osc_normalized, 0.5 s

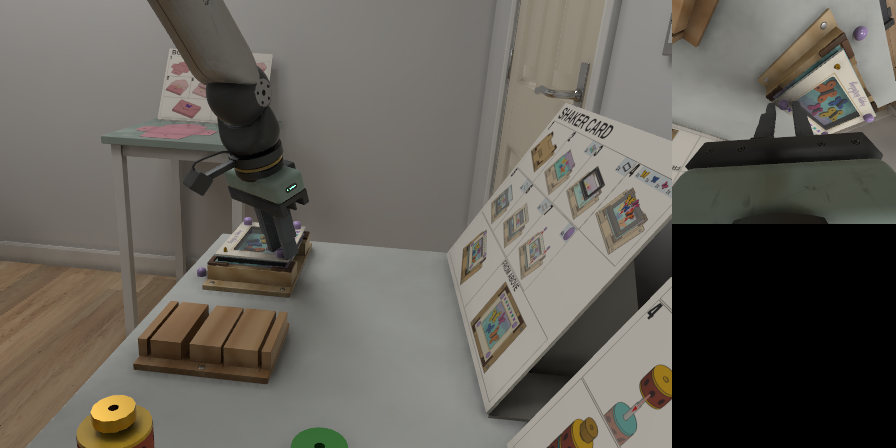R 496 -361 62, 25 -20 -95, 62 78 0, 24. Base. Camera -219 -504 342, 94 9 -32, 11 -99 5

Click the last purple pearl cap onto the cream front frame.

[-0.002, 0.079, 0.098, 0.022, -0.042, -0.121, 0.57, 0.000, 0.000, 0.000]
